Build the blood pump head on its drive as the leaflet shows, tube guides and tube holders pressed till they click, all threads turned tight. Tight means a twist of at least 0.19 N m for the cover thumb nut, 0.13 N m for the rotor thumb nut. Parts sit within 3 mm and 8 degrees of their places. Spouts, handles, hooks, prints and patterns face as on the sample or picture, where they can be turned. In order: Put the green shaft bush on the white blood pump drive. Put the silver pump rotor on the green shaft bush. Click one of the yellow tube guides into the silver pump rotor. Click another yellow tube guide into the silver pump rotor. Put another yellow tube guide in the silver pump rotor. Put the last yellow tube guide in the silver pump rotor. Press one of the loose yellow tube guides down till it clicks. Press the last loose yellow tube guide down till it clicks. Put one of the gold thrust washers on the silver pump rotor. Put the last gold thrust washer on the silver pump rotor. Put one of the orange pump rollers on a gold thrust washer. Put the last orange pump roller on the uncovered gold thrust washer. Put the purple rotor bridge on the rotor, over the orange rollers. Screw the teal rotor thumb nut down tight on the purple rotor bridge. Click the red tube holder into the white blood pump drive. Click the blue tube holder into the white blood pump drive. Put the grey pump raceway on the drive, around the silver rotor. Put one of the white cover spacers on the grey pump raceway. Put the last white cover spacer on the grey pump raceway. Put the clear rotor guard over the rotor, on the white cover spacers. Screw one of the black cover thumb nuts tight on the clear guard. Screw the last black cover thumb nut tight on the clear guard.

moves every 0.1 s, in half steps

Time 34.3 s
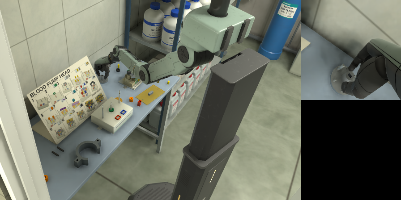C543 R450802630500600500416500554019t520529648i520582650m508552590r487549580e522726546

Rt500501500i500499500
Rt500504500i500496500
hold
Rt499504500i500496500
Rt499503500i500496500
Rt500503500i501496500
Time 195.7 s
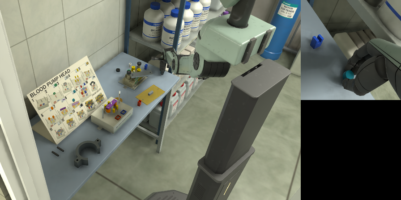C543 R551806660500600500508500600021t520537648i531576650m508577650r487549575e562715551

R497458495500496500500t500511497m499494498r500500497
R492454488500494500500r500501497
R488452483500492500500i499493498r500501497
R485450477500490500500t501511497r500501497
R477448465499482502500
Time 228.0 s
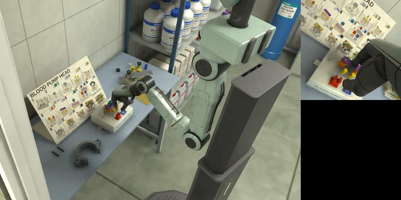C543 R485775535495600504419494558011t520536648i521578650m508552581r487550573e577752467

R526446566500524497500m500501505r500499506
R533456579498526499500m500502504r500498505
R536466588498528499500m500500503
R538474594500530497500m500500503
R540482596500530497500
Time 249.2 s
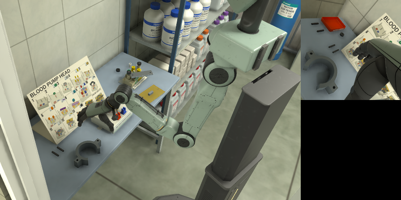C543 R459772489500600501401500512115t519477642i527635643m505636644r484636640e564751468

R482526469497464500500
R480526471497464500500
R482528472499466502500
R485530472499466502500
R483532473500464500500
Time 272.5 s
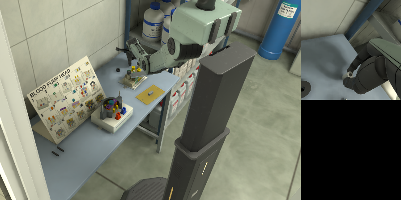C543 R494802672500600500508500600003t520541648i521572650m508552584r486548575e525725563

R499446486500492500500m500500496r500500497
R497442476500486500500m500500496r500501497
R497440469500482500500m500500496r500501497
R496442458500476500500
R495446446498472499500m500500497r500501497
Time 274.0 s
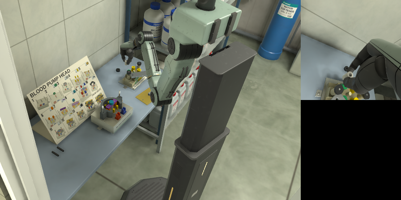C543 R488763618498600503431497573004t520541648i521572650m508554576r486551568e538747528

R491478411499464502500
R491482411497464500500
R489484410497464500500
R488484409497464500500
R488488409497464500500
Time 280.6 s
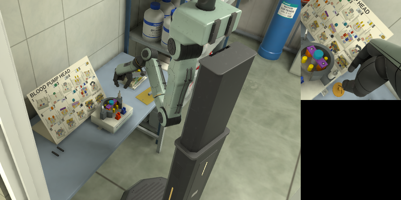C543 R486769572494600501401494514013t520534648i521578650m508553584r486549576e548752499

R531480597500510497500r500499505
R533488601500510497500m500500503
R533492601500508497500m500499503
R530496601500508497500m500500502
R530502601501510498500m500500501
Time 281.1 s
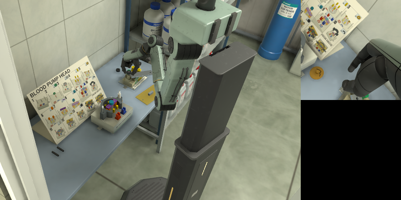C543 R495766600496600499403496523013t520534648i521578650m508553589r486549580e543749521

R532506602503510497500
R533506601503510497500
R531508599501510498500
R531512599501510498500
R530516601503510497500
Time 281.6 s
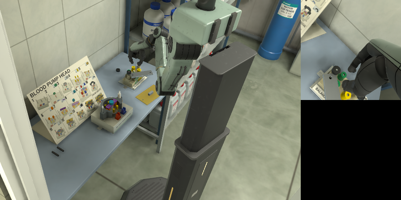C543 R504769629498600499405498532013t520534648i521578650m508553589r486549580e544742542

R530520601503510497500
R531524599503510497500
R531528597503510497500
R526532587501508498500
R524536577501508498500
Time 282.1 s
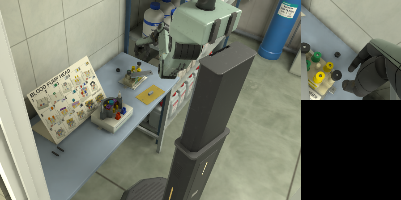C543 R513776655499600498408500540013t520534648i521578650m508553589r486549580e546729562

R518544559504506498500
R511554540
R506558521
R502556507
R498542499
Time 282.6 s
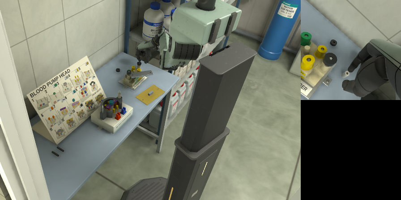C543 R515791663500600499409500541013t520534648i521578650m508553589r486549580e547721570

hold
hold
R498500499
B505500500
B515500500
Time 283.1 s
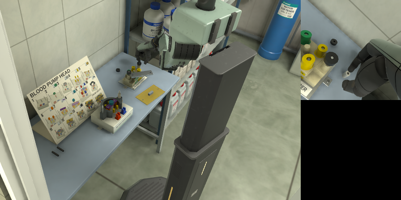C543 R515791663500600500409500541013t520534648i521578650m508553589r486549580e546722571

B525500500
B526500500
B516500500
hold
hold
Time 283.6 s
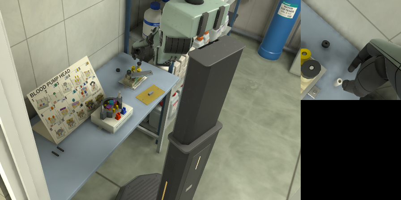C543 R508792671500600500409500541013t520534648i521578650m508553589r486549580e540722578

hold
R500500500
hold
hold
hold
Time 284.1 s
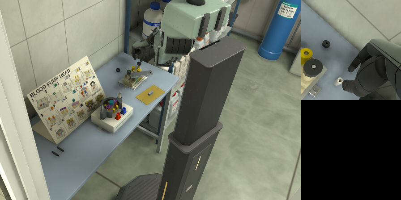C543 R508792671500600500409500541013t520534648i521578650m508553589r486549580e540722577

hold
hold
R499502502t500499500i500501500
R497514503
R497524500
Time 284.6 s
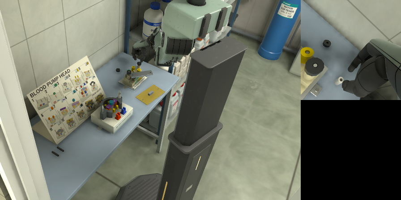C543 R508794671500600500409500541014t520533648i521579650m508553589r486549580e540721578

R498526499t500499500
R500524500500500500500
R500514500
hold
hold
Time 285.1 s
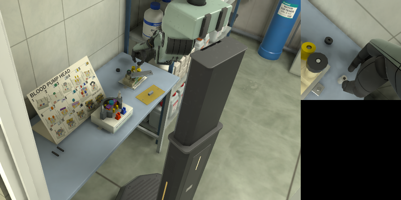C543 R508798671500600500409500541015t520532648i521579650m508553589r486549580e540720579

R500500500
hold
hold
R500510500
R500520497
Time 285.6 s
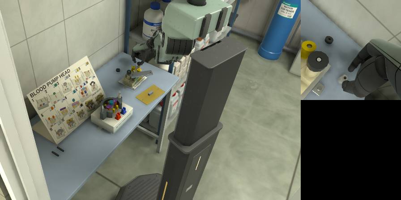C543 R508800671500600500409500541015t520532648i521579650m508553589r486549580e540719580

R500524497
R500524500
R500520500
R500516500
R500510500
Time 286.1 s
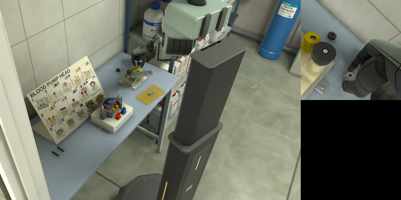C543 R508805670500600500409500541015t520532648i521579650m508553589r486549580e540716582

hold
hold
Rt500501500i500498500
Rt500504500i500495500
hold
Rt500504500i500495500
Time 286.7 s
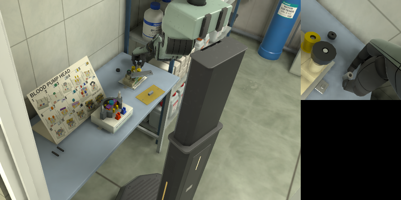C543 R508805670500600500409500541009t520536648i521575650m508553589r486549580e540716583

Rt500503500i501495500
Rt500503500i501495500
Rt500504500i501495500
Rt500503499i500497499
Rt501507498i501493497m500500497r500500497
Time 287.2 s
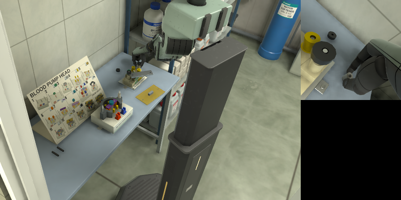C543 R508805670500600500409500541005t520538649i521571650m508553589r486549580e540716583

Rt501511497i501489496m500500496
R500496500r500500496
R500476500t501511497i502490497m500500496r500500497
R498454499m500500496r500500497
R496440492500498500500m500500496r500500497
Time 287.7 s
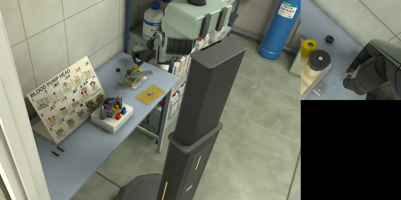C543 R508798670500600500409500541004t519539648i522570650m508553582r487549574e540720580

R495434488m500500496r500501497
R493432484500498500500
R488430474499496502500m500500497r500501497
R483426465499494502500m500500497r500501497
R476428454497494500500
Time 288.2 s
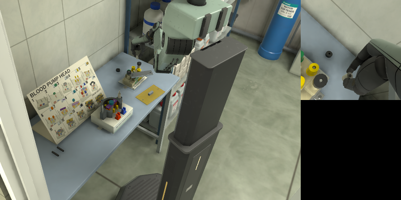C543 R505778663499600501408499538004t519539648i522570650m508553577r486550569e539728571

R472434443497494500500t502510497m500501498r500501498
R469440432499494502500
R463444422499494502500
R457452414497492500500
R457460411497492500500
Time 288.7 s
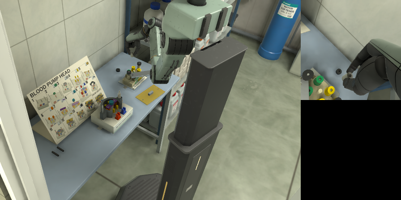C543 R495763642499600501405499533004t520539648i522570650m508554576r486551568e536737559

R455466407499492502500
R455472405499492502500
R455478405497494500500
R453482403496494502500
R453486403497492503500
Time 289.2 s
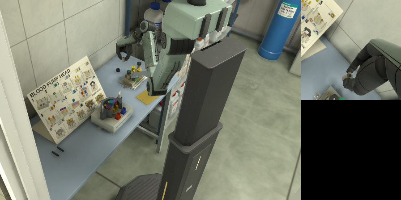C543 R483755616498600501404498527004t520539648i522570650m508554576r486551568e533744543

R453490403499492502500
R453494403499492502500
R453496400497492500500
R455498402497494500500
R453502403497494503500
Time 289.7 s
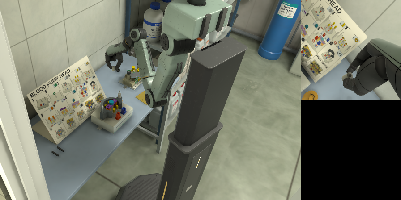C543 R470754589498600501402497521004t520539648i522570650m508554576r486551568e532749527

R453504403497492503500t503511498i501490497
R456504403499492502500
R456506403499494502500
R455508405499494502500
R455510405499492502500
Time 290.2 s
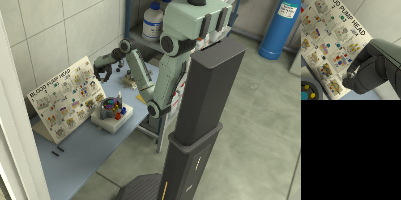C543 R457755561497600501401497514004t521539649i521571650m508554576r486551568e535752512

R456510406
R462510421499496504500
R472510440
R483506465
R493502486
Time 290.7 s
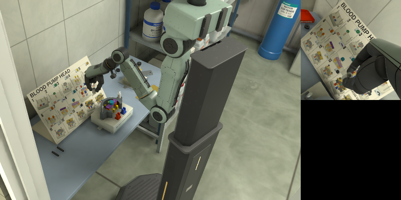C543 R449758544495600501401495512004t521539649i521571650m508554576r486551568e540752506

hold
hold
Rt501510497
hold
B495500500
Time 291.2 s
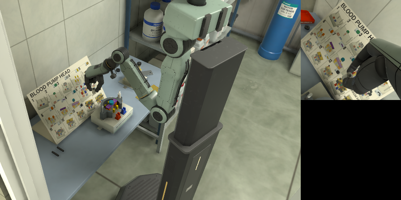C543 R449758544495600501401495512004t521539649i521571650m508554576r486551568e540752506

B483500500
B470500500
B462500500
B461500500
B469500500
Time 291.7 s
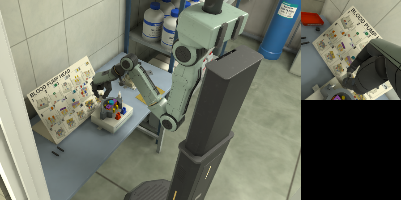C543 R462757530495600501401495512004t521539649i521571650m508554576r486551568e551752494

B483500500
hold
hold
hold
hold
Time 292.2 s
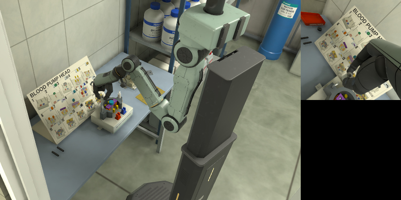C543 R462758530495600500401495512004t521539649i521571650m508554576r486551568e553752491

hold
hold
hold
R497504503
R499512502
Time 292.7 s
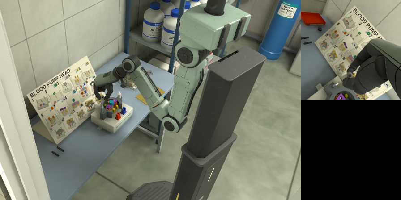C543 R462758530495600500401495512004t521539649i521571650m508554576r486551568e553752491

R499522502
R500528503
R500526503
R500516500t500510497
R500506500
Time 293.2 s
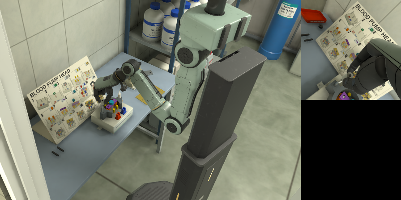C543 R462764530495600500401495512004t520539649i521571650m508554576r486551568e556752489

hold
hold
R500500497501500496500
R501502496501500493500
R500504497
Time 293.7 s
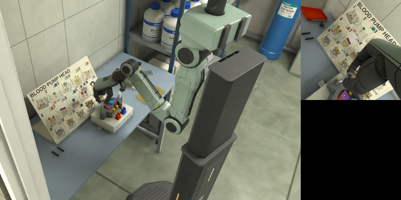C543 R463765530498600501401498512004t520539648i521571650m508554576r486551568e556752489

R500504497
R501506498
R500508500
R500510500
R500510500
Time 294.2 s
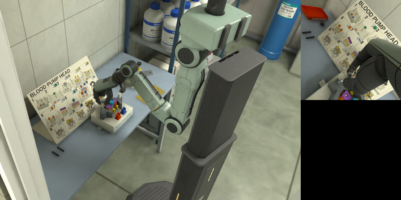C543 R463767529498600501401498512004t520539648i521571650m508554576r486551568e556752489

hold
hold
R500500500
hold
hold
R500504500
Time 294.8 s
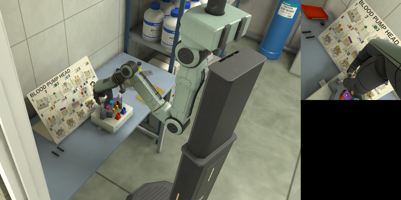C543 R463767529498600501401498512004t520539648i521571650m508554576r486551568e557752489

R500508500
R500512500
R500514500
R500512500
R500510500
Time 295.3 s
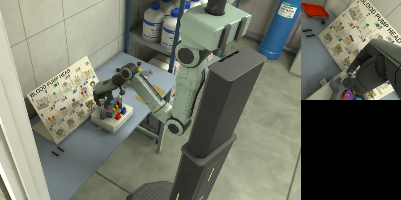C543 R463771529498600501401498512004t520539648i521571650m508554576r486551568e558752488

R500510500
R500510500
hold
hold
hold
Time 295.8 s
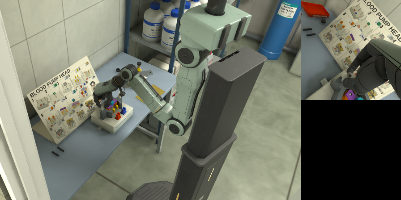C543 R463772529498600501401498512004t520539648i521571650m508554576r486551568e559752487

R500508500
R500516500
R500518500t502510497
R503516500
R501512498
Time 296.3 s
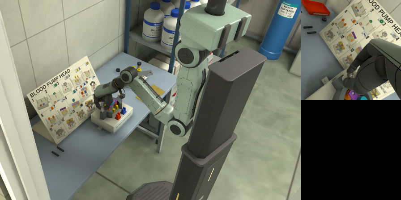C543 R463776530498600501401498512004t520540648i521571650m508554576r486551568e560752486

R500510500
R500510500
R500510500
hold
R501502498
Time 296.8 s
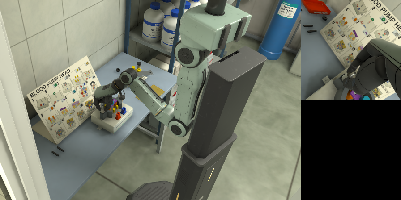C543 R463778529498600501401498512004t520539648i521571650m508554576r486551568e561752486

hold
R500500500
Rt502507498i501492497
Rt500503499i500497499
R500502500t499500500i500501500
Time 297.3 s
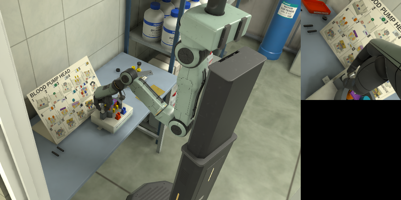C543 R463779529498600501401498512005t520539648i521571650m508554576r486551568e561752486

R500500500t500499500
Ri500501500
R500496500t501499500i500501500
Rt500497500i499503500
R500498500t500495500i499506500m500499503r500499503
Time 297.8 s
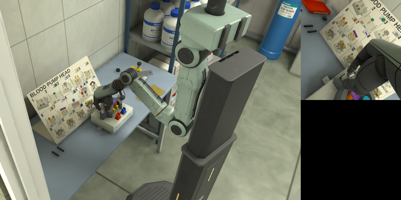C543 R463778529498600501401498512010t520536648i521575650m508554576r486551568e561752486

R500494500m500498505r500499506
R500480500t500498500m500499509r500499506
R500468500m500501506r500499507
R500462500m500500504r500499506
R500462500t500501500m499500503
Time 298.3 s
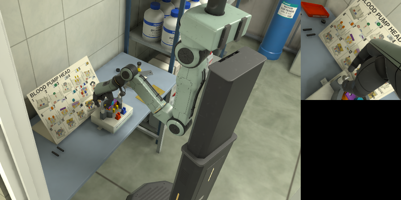C543 R463771529498600501401498512014t519533648i520579650m508553585r487549578e559752487

R500476500m499500503r500499502
hold
R500500500m500500503
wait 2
Rt500495501i500506501m500500505
Rt499481503i500521502m499506526
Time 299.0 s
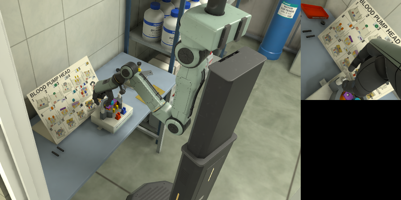C543 R463769529498600501401498512018t519531649i520583651m508552593r487548579e558752488

Rt500465502i506535501m497533551
Rt500461498i509535498m498559552
Rt501472496i509523497m499559530
Ri505511497m503541508
Rm503520500
